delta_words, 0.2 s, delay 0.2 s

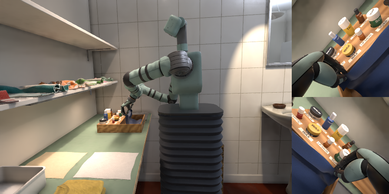R -148 310 1531, 2 100 -1, -100 3 9, 0, tips 14 38 103, 18 47 105, 4 44 104. L -163 314 1345, 3 100 -1, 100 -3 -9, 0, tips 12 -35 103, 18 -45 105, 3 -44 104. Base. Camera 438, -1 14 99, 100 4 0

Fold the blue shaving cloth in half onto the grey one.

R left 16 down 20 away 1 tipleft 1t503526484i498479490m500492496 L left 17 down 20 away 1 tipleft 1t505473485i498521489m501509495 B500500500
